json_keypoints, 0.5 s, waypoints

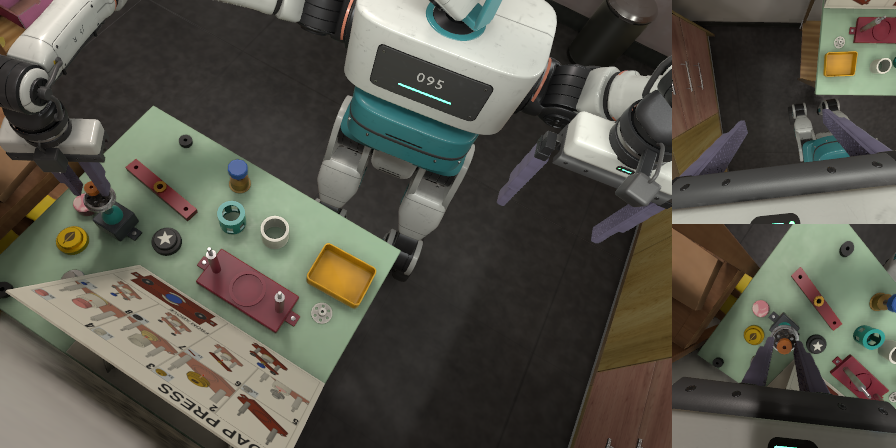R 505 -475 1012, 0 0 -100, -41 91 0, 34. L 350 225 1220, 0 0 -100, 0 -100 0, 128. Camera 745 -13 1758, -43 -5 -90, -36 92 12
{"right": {"points": [505.2, -475.0, 1132.0, 516.5, -500.1, 1012.1, 494.5, -450.5, 1011.9]}, "left": {"points": [349.7, 224.8, 1339.9, 349.8, 150.7, 1220.0, 349.8, 298.7, 1219.9]}}

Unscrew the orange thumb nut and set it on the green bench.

{"right": {"points": [505.2, -474.9, 1131.8, 509.1, -484.7, 1011.8, 501.7, -465.8, 1011.7]}, "left": {"points": [349.8, 225.0, 1339.7, 349.8, 150.9, 1219.8, 349.7, 298.9, 1219.6]}}
